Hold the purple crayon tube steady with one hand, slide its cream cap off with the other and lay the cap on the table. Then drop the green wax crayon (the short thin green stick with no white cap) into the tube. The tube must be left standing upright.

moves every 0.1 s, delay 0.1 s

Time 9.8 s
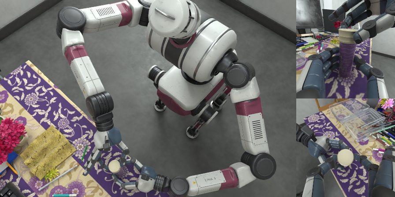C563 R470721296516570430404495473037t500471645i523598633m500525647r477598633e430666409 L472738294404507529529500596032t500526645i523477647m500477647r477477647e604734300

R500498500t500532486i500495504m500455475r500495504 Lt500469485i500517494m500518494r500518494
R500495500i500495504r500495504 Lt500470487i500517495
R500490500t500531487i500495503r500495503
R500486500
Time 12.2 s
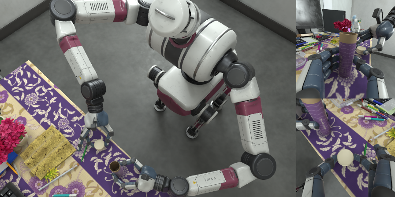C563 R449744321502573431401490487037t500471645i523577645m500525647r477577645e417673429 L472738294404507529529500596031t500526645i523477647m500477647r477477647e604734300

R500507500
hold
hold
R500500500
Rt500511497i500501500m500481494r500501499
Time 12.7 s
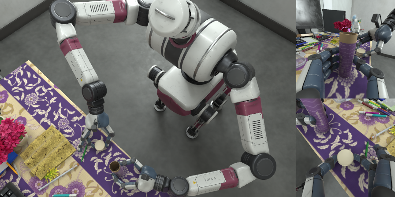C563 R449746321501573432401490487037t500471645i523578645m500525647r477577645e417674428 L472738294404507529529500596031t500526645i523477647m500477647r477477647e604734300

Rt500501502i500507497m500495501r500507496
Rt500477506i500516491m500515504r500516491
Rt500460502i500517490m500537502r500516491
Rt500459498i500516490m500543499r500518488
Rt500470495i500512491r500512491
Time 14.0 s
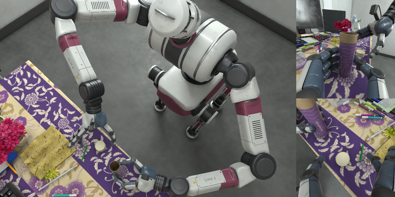C563 R446737320498581441401492493102t500438645i523602629m500558646r477603629e421665426 L472738294404507529529500596036t500529645i523475647m500475647r477475647e604734300

R490490492515507498500t500507500m500488500 Lt500507500i500492500m500492500r500492500
R490494492515507498500t500506500m500487499 L503500499t500514500i500485500m500485500r500485500
R490498492514508498500t500507499m500488495 L510499497t500517500i500482500m500482500r500482500
R489501491514508499500t500508499m500487489 L518498494
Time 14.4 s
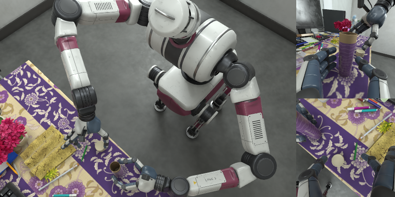C563 R442735317495591458400496502082t500444645i523602629m500544645r477603629e427662416 L474738293404507528528500596060t500539645i523462647m500462647r477462647e606734300

R488502491515507499500t500508500m500487486 L523497493
R488504491515507498500t500509498m500489489 L526494492
R488507491514508498500t500510495m500490494 L528491491
R488508491514508499500t500510491m500490498 L527489491
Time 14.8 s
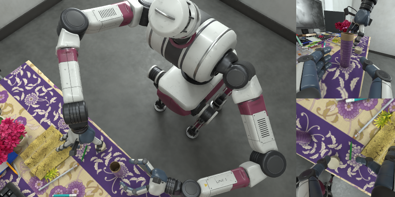C563 R437737313495598480401497512057t500454644i523602629m500529631r477603629e434666403 L485736290404507528528500596074t500547645i523455647m500455647r477455647e615731302

R488509491514507499500t500510489m500489500 L526488492e521485502
R489508492512506499500t500512488m500495500 L522489493
R491506494509505500500t500510492m500495500 L516491495
R494504496506503500500t500508496 L510494497
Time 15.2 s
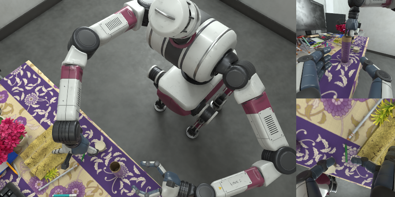C563 R433740311495600499402496520034t500469630i523602629m500520631r477603629e444674390 L495731287404507528528500596075t500547645i523455647m500455647r477455647e623725303

Rt500506499
Rt500505500 L501500500
Rt500507500
hold
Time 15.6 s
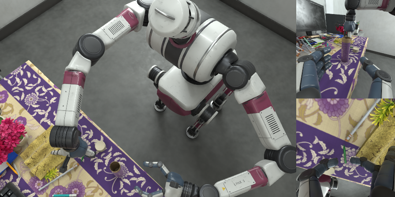C563 R432741310495600501402495521025t500475629i523602629m500518631r477603629e446676388 L496730287404507528529500596075t500547645i523455647m500455647r477455647e624725303

Rt500505500
R499506499t500500499m500499500 L500500500
R499516499500501501500t500501499i500499501m500495498r500498501
R499521499t500502500i500500499m500501500r500499500
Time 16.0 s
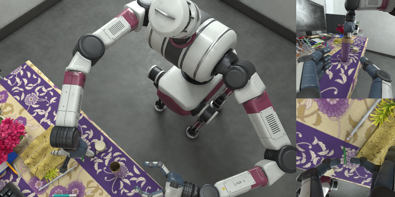C563 R432744310495600501403495522020t500478629i523602629m500516630r477602630e446677388 L496730287404507529529500596075t500547645i523455647m500455647r477455647e624725303

R500518499t500502499i500499500m500497498r500499501
R500514499499501500500t500502501i500501499m500502501r500502499e497509500
R500513500t500501500e495509501
R500510500i500503498
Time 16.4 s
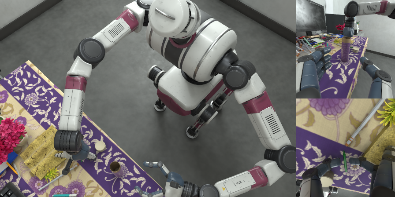C563 R432751310495600501403495523018t500481628i523600631m500517630r477603629e445681387 L496730287404507528529500596075t500547645i523455647m500455647r477455647e624725303

Ri500504497
Rt500500501i500502498
hold
Rm500499500
Rt500504501m500495500
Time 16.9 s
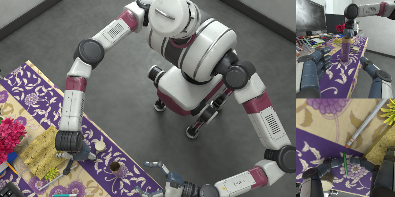C563 R432751309495600500403495523018t500481628i523600631m500517631r477602629e445682387 L496730287404507528529500596075t500547645i523455647m500455647r477455647e624725303

hold
Rt500504501m500495500
Rt500503501m500495500
Rt500503501m500495500
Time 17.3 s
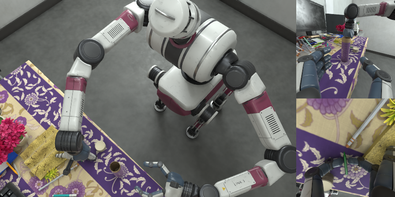C563 R432751309495600500403495523007t500486629i523600631m500510631r477602629e445682387 L496730287404507528529500596075t500547645i523455647m500455647r477455647e624725303

Rt500503501m500495500
Rt500504500m500495500
Rt500504500m500495500
Rt500499500m500499499
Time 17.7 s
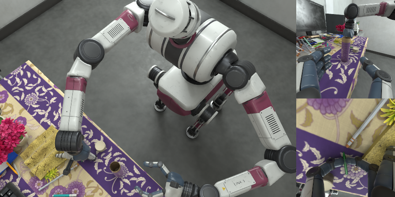C563 R432751309495600500403495523001t500488629i523600631m500507631r477602629e445682387 L496730287404507528529500596075t500547645i523455647m500455647r477455647e624725303

Rt500502499i500501499m500496497r500499501
Rt500503498i500498502m500494496r500495504
Ri500495504r500493506
R499498500i500494504r500493505
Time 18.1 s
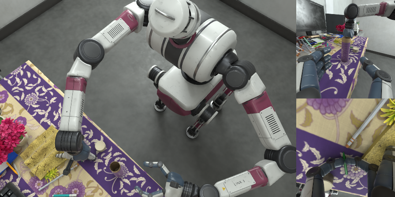C563 R432751309495600500403495523000t500488628i523597634m500506630r477598634e445682387 L496730287404507528529500596075t500547645i523455647m500455647r477455647e624725303

R499494500i500495504r500494505
R500489500i500494504r500494504
R501485500i500493504r500494504
R500482500i500496503r500496502
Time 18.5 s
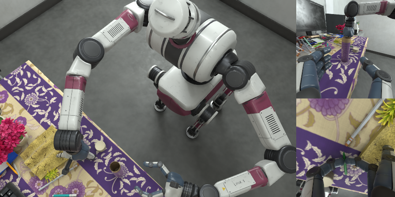C563 R432747309495600500403495523000t500488628i523590639m500506630r477591639e445679388 L496730287404507528529500596075t500547645i523455647m500455647r477455647e624725303

R500480500i500495503r500496503
R500485500r500495503
R500494501i500499500
R500499500i500499500r500499500
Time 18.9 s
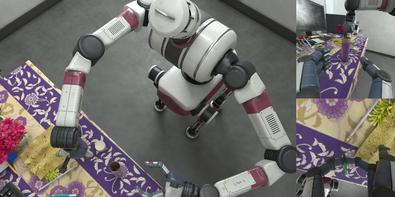C563 R432741310495600500403495523000t500488628i523586641m500506630r477585642e446676388 L496730287404507528529500596075t500547645i523455647m500455647r477455647e624725303

R500500500i500498501r500499500
Ri500496502r500498501
R502497499498499500500
R505493498495497500500
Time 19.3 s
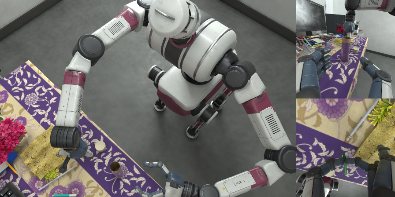C563 R432741309495600499403495522000t500488628i523583643m500506630r477584643e445676388 L496730287404507529529500596075t500547645i523455647m500455647r477455647e624725303

R509488496490495499500
R514484495486494498500
R516480494484493498500
R516479493483493498500e481487526
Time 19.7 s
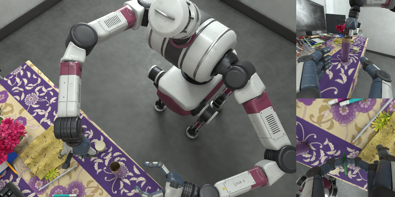C563 R438734307497598480401500514000t500488628i523583643m500506630r477583643e438668397 L496730287404507529529500596075t500547645i523455647m500455647r477455647e624725303

R516480493483493498500e482491526
R516481493483493498500e484494523
R516480493483492498500e486494523
R516480494483492498500e487496521
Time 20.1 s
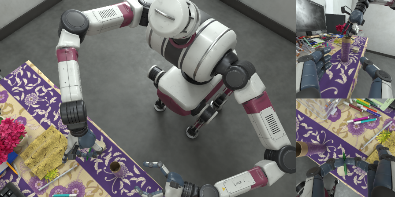C563 R445725303503590456400505502000t500488628i523582643m500506630r477583643e432664407 L496730287404507529529500596075t500547645i523455647m500455647r477455647e624725303

R516481493483493498500
R516480493483493498500
R516480493483492498500
R515481493483492498500
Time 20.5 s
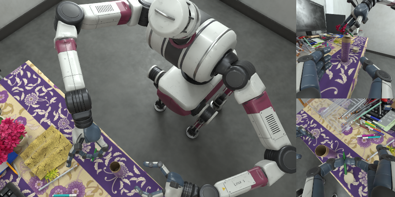C563 R453715300513574434401506488000t500488628i523582643m500506630r477583643e427663414 L496730287404507529529500596075t500547645i523455647m500455647r477455647e624725303

R516483492484493498500
R516484492484493498500
R517485492483493498500e492511507
R517487492483493498500e493512505
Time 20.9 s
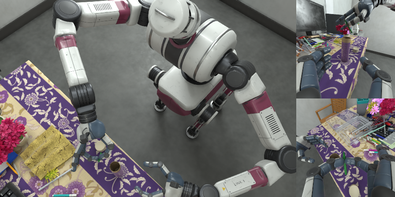C563 R460708296521557421403505478000t500488628i523582643m500506630r477583643e424666418 L496730287404507529529500596075t500547645i523455647m500455647r477455647e624725303

R518492491483492498500
R520496490483492499500
R518502491485494498500
R516504492489495498500
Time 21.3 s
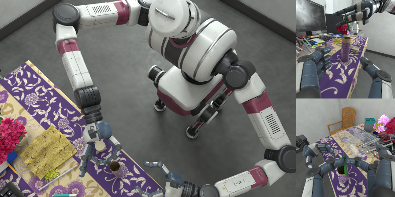C563 R468706292531537412406501467000t500488628i523582643m500506630r477583643e423672417 L496730287404507528529500596075t500547645i523455647m500455647r477455647e624725303

R510503495493497499500
hold
hold
R500501500
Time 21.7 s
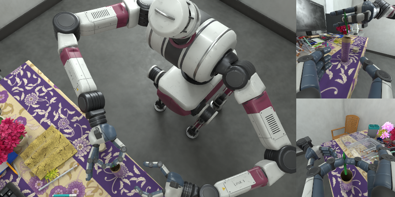C563 R471706291534531411407500464000t500488628i523582643m500506630r477583643e421678416 L496730287404507528529500596075t500547645i523455647m500455647r477455647e624725303

R502506498
R504512497500499500500
R503517497
R501519499
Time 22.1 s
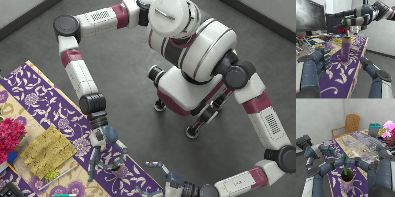C563 R472711290535531411407499463000t500488628i523582643m500506630r477583643e421682414 L496730287404507528529500596075t500547645i523455647m500455647r477455647e624725303

R500519500
R500516500
R500509500
hold
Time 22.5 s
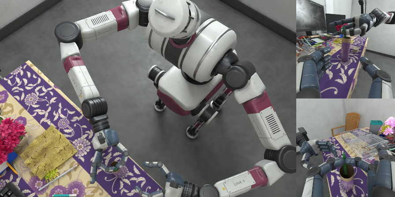C563 R472717290535531411407500463000t500488628i523582643m500506630r477583643e421689414 L496730287404507528529500596075t500547645i523455647m500455647r477455647e624725303

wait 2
R500501500t500502500m500497499
Rt500499500m500499500
R500501500t500498500m500502500
R500501500t500497500m500503500
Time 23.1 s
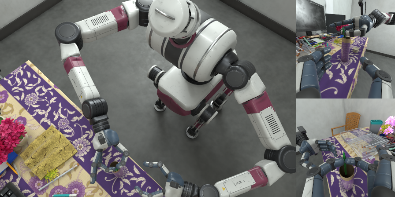C563 R472718290535531411407500463000t500488629i523582643m500506631r477583643e421690414 L496730287404507528529500596075t500547645i523455647m500455647r477455647e624725303

R500501500t500496500m500505500
R500499501t500489501i500509495m500513500r500509495
R498491506t500483501i500513492m500520500r500513491e498489506
R495481512t500481502i500513491m500521501r500513492e496479512
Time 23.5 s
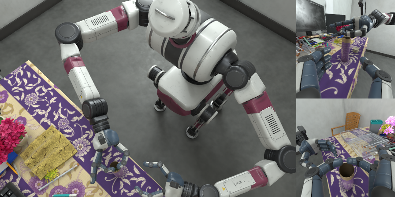C563 R472716291535531411407499463022t500479629i523589639m500518631r477590639e420688415 L496730286404507529529500596075t500547645i523455647m500455647r477455647e624725303

R492475521t500487501i500512491m500515501r500511492e493474521
R490474528r500508494e492471528
R489474531i500506496r500505496e494469531
R489474531e497467532
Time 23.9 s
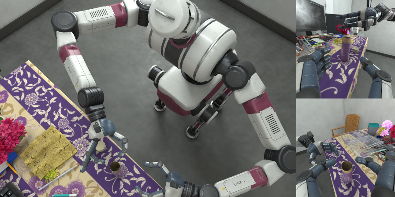C563 R468707300535531411407500464048t500467630i523601631m500532632r477601631e417677427 L496730286404507529529500596075t500547645i523455647m500455647r477455647e624725303

R491480525i500501499e500471526
R494487517r500501499e502477518
R497493508i500502498e502486509
R500498503e501494503
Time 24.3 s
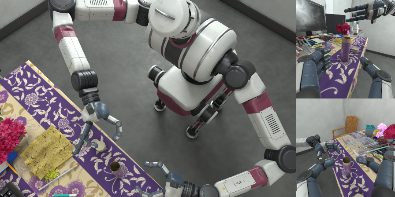C563 R464699310535531411407500463050t500465630i523600631m500533632r477602630e417668435 L496730287404507529529500596075t500547645i523455647m500455647r477455647e624725303

Re501497500
Rr500502498
hold
hold
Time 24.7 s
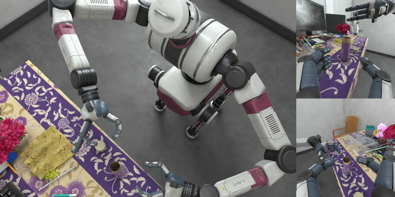C563 R464699310535531411407499463050t500465631i523601631m500533632r477601631e417667435 L496730287404507529529500596075t500547645i523455647m500455647r477455647e624725303

hold
hold
hold
hold
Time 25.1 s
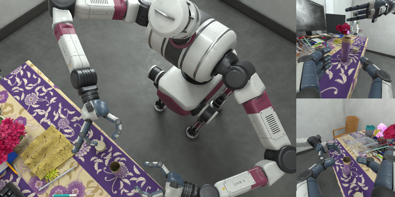C563 R464699310535531411407500463050t500466631i523601631m500533632r477601631e417667435 L496730287404507529529500596075t500547645i523455647m500455647r477455647e624725303

hold
hold
hold
hold
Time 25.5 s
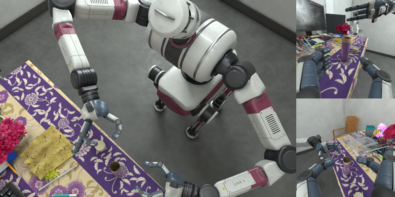C563 R464699310535531411407500463050t500466631i523601631m500533632r477601631e417667435 L496730287404507529529500596075t500547645i523455647m500455647r477455647e624725303

hold
hold
hold
hold
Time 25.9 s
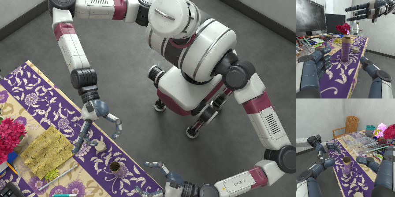C563 R464699310535531411407500463050t500466631i523601631m500533632r477601631e417667435 L496730287404507529529500596075t500547645i523455647m500455647r477455647e624725303

done
